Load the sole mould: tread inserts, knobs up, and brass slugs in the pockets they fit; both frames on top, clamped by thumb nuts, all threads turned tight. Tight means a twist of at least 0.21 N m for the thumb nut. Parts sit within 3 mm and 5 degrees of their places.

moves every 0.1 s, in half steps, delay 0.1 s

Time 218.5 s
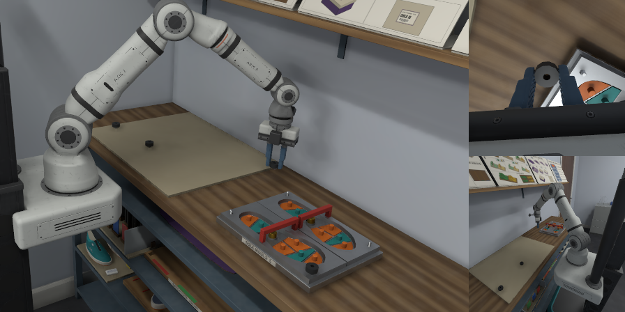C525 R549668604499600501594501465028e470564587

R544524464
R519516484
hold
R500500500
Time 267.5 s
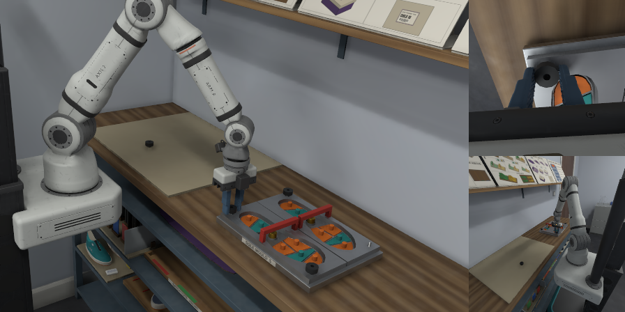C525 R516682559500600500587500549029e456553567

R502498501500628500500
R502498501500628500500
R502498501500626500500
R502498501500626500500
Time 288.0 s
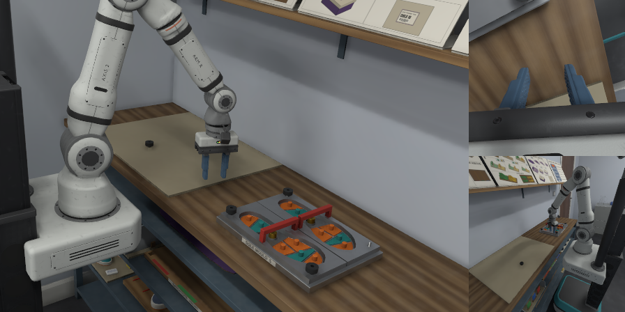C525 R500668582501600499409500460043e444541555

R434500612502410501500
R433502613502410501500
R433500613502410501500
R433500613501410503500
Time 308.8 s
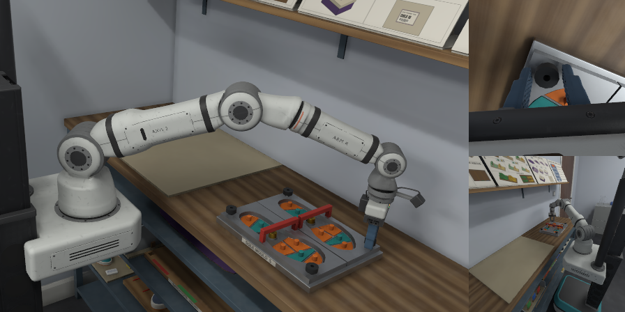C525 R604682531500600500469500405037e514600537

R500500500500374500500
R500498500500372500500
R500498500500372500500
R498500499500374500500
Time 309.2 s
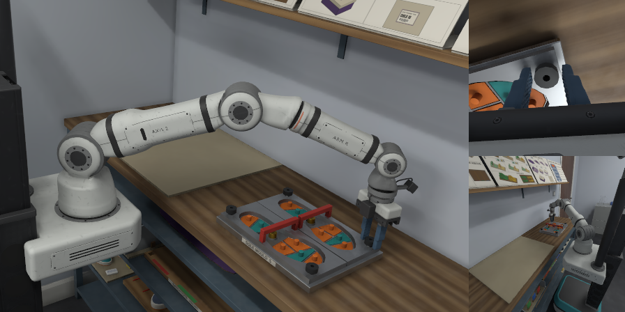C525 R605682531500600500555500416037e514600537

R498500499500374500500
R500500500500374500500
R500498500500372500500
R500500500500372500500
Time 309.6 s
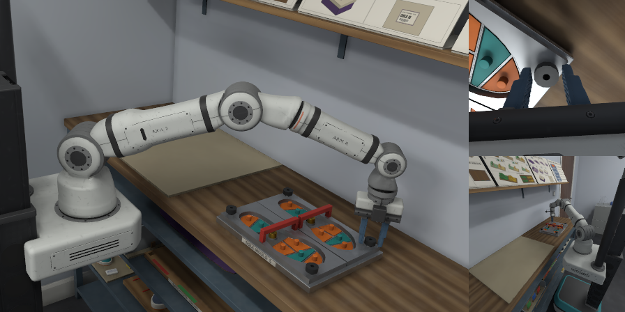C525 R604682531500600500599500489037e514600537

R500498500500374500500
R500500500500374500500
R500500500501374498500
R500500500501382498463
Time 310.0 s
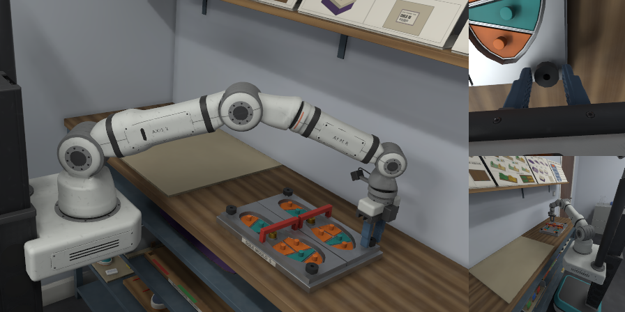C525 R604682531500600500571500570037e515600537

R500498500500422500500
hold
R500500500500494500500
hold
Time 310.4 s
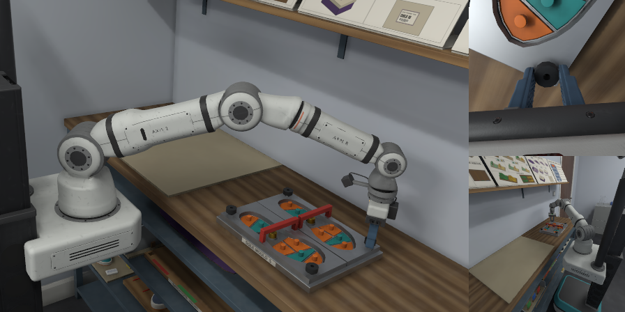C525 R604682531500600500533500594028e515600537

hold
R498500499500508500500
R498500499500550500500
R500500500502596501500
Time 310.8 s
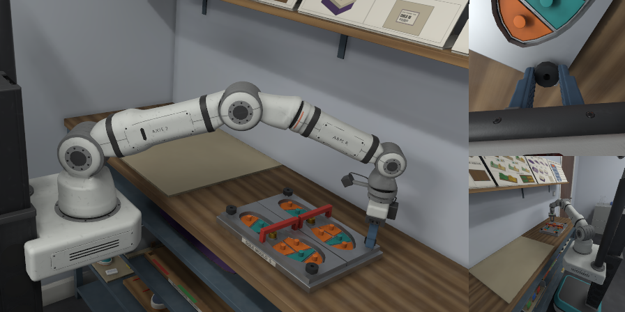C525 R604682531500600500537500593028e514600537

R500500500502620501500
R500500500500626500500
R500500500500626500500
R500500500499628502500
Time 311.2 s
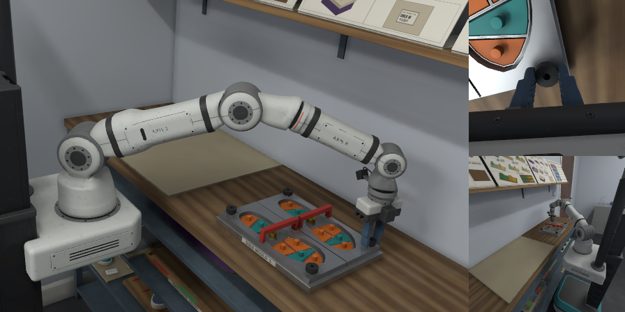C525 R604682531500600500594500535027e514600537

R500500500499626502500
R500500500499626502500
R500500500499626502500
R502500501499628502500
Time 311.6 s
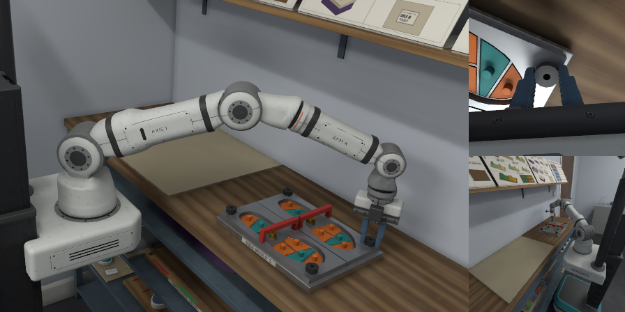C525 R604682531500600500587500450027e514600537

R502500501500628500500
R502498501500626500500
R502498501500626500500
R503498499500628500500
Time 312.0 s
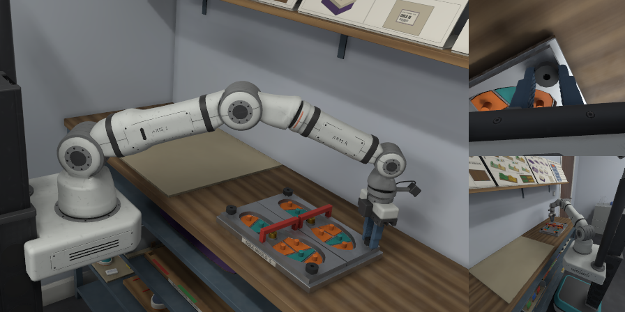C525 R604682531500600500516500401027e514600537

R503498499500628500500
R503498499500626500500
R501498498500626500500
R501498498500628500500
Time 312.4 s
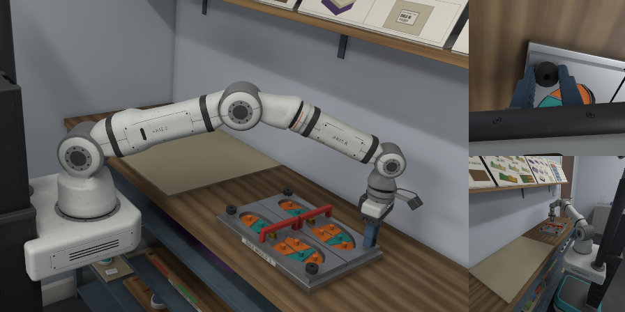C525 R604682532500600500434500425027e514600537

R501498498500628500500
R501498498500626500500
R501498498500626500500
R501498498500628500500
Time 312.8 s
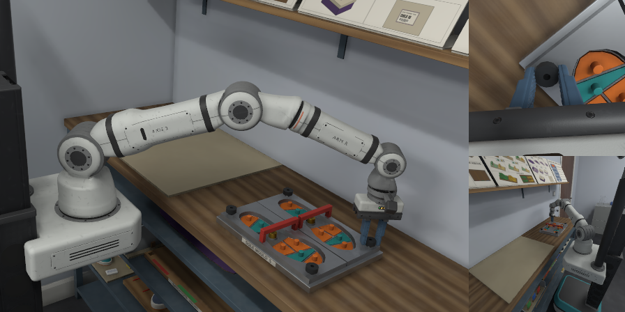C525 R604682532500600500400500504027e514600537

R499498497500628500500
R499498497500626500500
R499498497500626500500
R499498497500618500500
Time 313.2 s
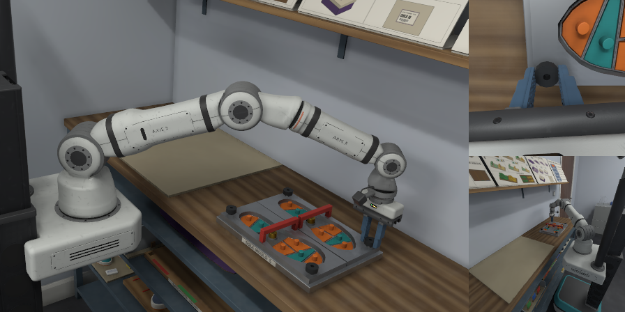C525 R604682532500600500440500580027e514600537

R498498499500578500500
R498498499500534500500
hold
hold
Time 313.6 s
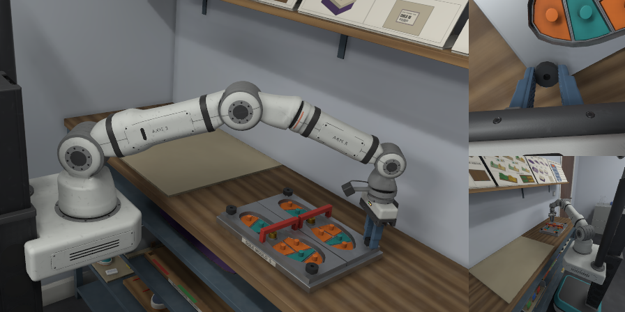C525 R605682532501600500482500598027e514600537

R498498499500498500510
hold
hold
hold
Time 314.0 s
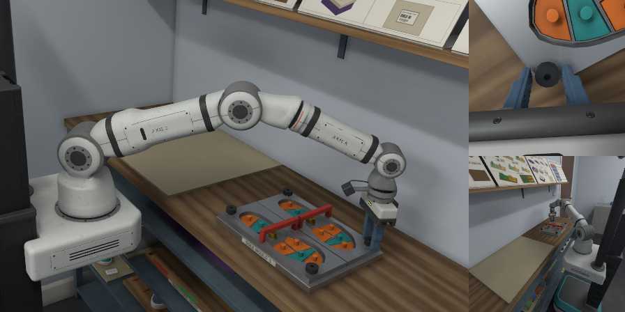C525 R604682531501600500481500598037e514599537

R500500500500492500500
R500500500500452500500
R500500500500406500500
R500500500500378500500
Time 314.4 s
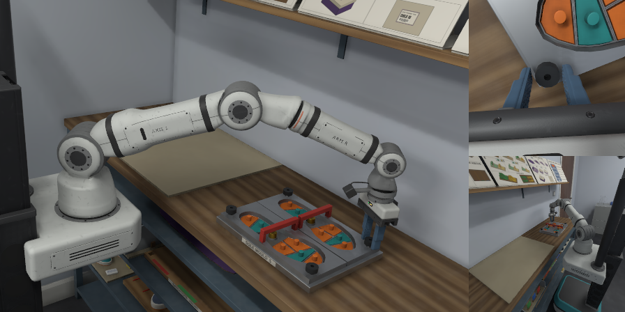C525 R604682531501600500461500592037e514599537

R500498500500372500500
R500498500500372500500
R500500500500374500500
R500500500500374500500
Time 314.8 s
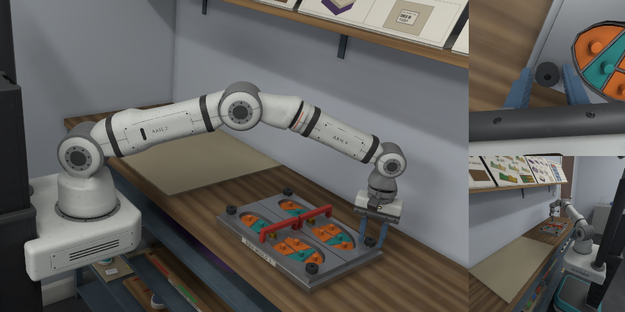C525 R604682531500600500404500528037e514600537

R500500500500374500500
R499500502500372500500
R497500501500372500500
R500498500500372500500
